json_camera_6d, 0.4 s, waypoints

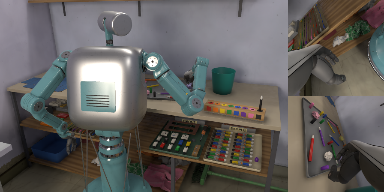R 298 -65 1716, 18 81 55, -50 -41 76, 11, tips 17 28 106, 17 65 108, 6 43 74. L -474 357 1755, -1 99 13, -20 13 -97, 46, tips 15 -16 124, 21 -77 125, 4 -77 125. Base. Camera 1456, -4 -92 -38
{"right": {"position": [0.298, -0.065, 1.716], "rotation": [-0.848, 0.414, -0.332, -0.499, -0.411, 0.763], "gripper": 0.011, "thumb": [0.017, 0.028, 0.106], "index": [0.017, 0.065, 0.108], "middle": [0.006, 0.043, 0.074]}, "left": {"position": [-0.474, 0.357, 1.755], "rotation": [0.979, 0.037, -0.199, -0.202, 0.130, -0.971], "gripper": 0.046, "thumb": [0.015, -0.016, 0.124], "index": [0.021, -0.077, 0.125], "middle": [0.004, -0.077, 0.125]}, "base": [0.000, 0.000, 0.000]}

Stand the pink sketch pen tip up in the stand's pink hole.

{"right": {"position": [0.181, -0.094, 1.829], "rotation": [-0.662, 0.405, -0.631, -0.750, -0.345, 0.565], "gripper": 0.011, "thumb": [0.017, 0.028, 0.106], "index": [0.017, 0.065, 0.108], "middle": [0.006, 0.043, 0.075]}, "left": {"position": [-0.475, 0.357, 1.755], "rotation": [0.979, 0.037, -0.199, -0.202, 0.130, -0.971], "gripper": 0.046, "thumb": [0.015, -0.016, 0.124], "index": [0.021, -0.078, 0.125], "middle": [0.004, -0.077, 0.125]}, "base": [0.000, 0.000, 0.000]}
